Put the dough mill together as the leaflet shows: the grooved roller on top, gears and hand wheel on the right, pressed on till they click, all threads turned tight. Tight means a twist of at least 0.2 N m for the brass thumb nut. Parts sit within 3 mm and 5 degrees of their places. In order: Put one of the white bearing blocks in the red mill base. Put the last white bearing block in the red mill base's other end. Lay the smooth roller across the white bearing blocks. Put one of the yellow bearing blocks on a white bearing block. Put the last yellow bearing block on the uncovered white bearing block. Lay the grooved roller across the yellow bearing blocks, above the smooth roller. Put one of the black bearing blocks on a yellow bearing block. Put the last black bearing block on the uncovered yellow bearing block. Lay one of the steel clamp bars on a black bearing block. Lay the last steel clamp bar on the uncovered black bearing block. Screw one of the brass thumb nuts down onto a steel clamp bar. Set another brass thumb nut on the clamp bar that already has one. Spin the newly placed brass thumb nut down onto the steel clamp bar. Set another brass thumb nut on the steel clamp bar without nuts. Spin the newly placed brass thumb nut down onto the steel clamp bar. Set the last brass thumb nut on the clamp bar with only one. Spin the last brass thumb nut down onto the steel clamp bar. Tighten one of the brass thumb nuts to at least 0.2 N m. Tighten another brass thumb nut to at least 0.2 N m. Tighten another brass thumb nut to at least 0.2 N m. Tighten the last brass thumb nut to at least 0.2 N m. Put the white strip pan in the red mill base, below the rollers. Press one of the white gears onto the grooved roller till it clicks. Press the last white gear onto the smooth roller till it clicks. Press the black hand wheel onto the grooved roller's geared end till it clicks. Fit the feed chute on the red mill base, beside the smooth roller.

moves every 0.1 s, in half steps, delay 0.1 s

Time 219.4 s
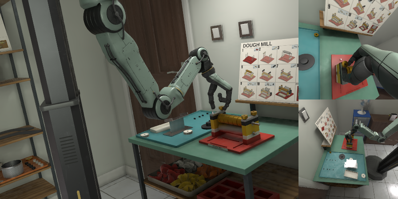C511 R567593620475597502597526496019t519531648i520586650m508553589r487549579e496569564

R465500544500492502500i500496500
R498500556500490502500i500496500
R537504546498490500500
R552504518500492500500
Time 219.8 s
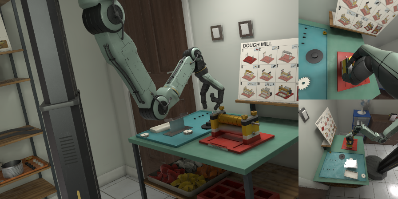C511 R562592627474597500597526500016t519531648i520579650m508553590r487549579e496568567

R548500485500492500500i499503501
R530498465500492500500i499503500
R515498453500494498500i498505500
R493502451500494500500
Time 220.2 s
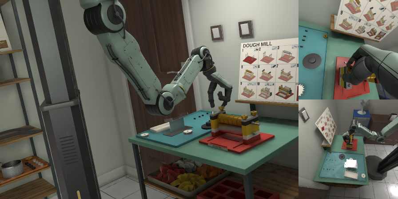C511 R572592626474596498596526508019t519531648i520585651m508553590r487549579e501567567

R472502461500494500500
R456500483498494500500i500495500
R447500506498492500500
R462500532500492500500i500495499
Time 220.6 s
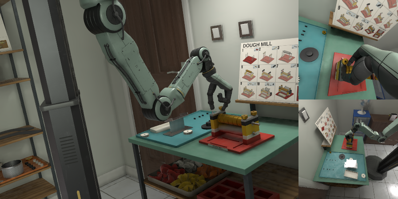C511 R566592619474597497596526512020t519531648i519586651m508553590r487549579e495570562

R486502555500492502500i500494499
R521502549500490502500
R547504525500490500500i500501500
R551500496500492500500i500502500
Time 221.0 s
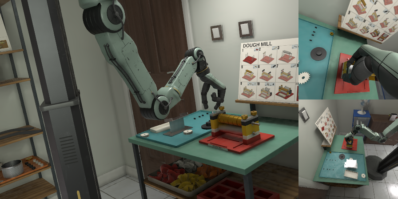C511 R564592628474597495595526518017t519531648i520580650m508553590r487549579e497568566

R541498472500494500500i499505501
R523498458500494498500i498505501
R504500450500494498500
R479502455500494500500
